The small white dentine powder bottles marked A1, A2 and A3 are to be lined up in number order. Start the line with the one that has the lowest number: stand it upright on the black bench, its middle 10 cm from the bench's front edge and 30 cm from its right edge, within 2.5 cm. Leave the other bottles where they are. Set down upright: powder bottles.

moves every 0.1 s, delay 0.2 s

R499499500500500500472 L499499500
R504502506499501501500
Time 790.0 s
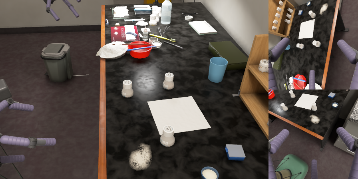C536 R451593344560558555579471446102e352500333 L443586488560560447424522439102e339498500

R512507516499503502500
R523513529498506503500
R531518539497509503500
R537522545496510503500
R539524548495511503500
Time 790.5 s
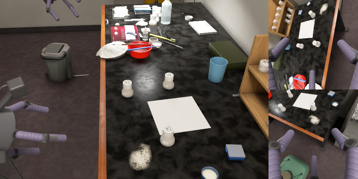C536 R456596350560561551577472443076e355501333 L443586488560560447424522439102e339498500

R540525549495511503500
R540524548496512503500
R539525548496512503500
R539526547496512504500
R539527547496511504500
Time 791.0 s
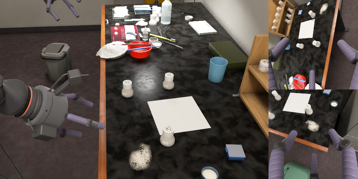C536 R472606368564566539570471434074e369506338 L443586488560560447424522439102e339498500

R540528547496511504500
R540529546496511504500 L499498500
R541529544496511505500
R541530542496511506500
R541531540496511507500
